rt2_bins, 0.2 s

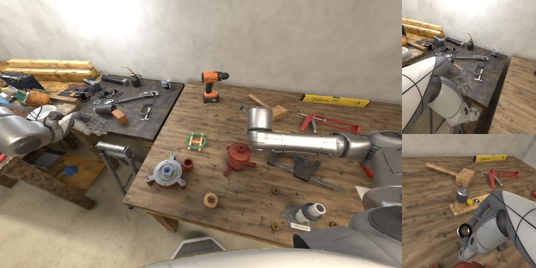R 570 -310 158, 28 19 -94, 37 -93 -7, 12, tips 16 31 123, 18 69 123, 7 49 68, -11 46 60. L 580 321 265, 27 -58 -77, -91 -42 0, 34, tips 14 -26 134, 26 -76 135, 7 -76 136, -11 -43 71. Base. Camera 132 -10 689, 65 -9 -76, -14 -99 0

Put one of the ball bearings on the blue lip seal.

0 120 159 133 130 135 156 255 128 128 128 128 128 128 128 128 128 128 128 128 128 128 128 128 128 128 172 128 128 128 128 128 128 128 128 128 128 128 128 128 128 128
